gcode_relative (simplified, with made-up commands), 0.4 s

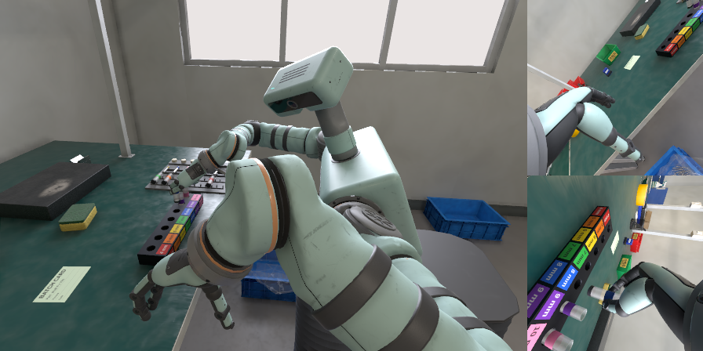R 597 5 102, 70 -27 -66, 37 93 1, 5, tips 13 27 104, 14 51 105, 5 38 52. L 355 435 193, 0 0 -100, -100 0 0, 81, tips 13 10 103, 18 -89 104, 3 -90 105. Base. Camera 224 648 494, 17 -88 -44, -98 -19 1

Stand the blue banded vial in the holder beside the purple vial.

T1 G91 G1 X1.0 Y3.6 Z-19.2 A-1.0 B-0.6 C1.1 S0.0
T1 M100 (thumb) 1.2 1.1 -0.2
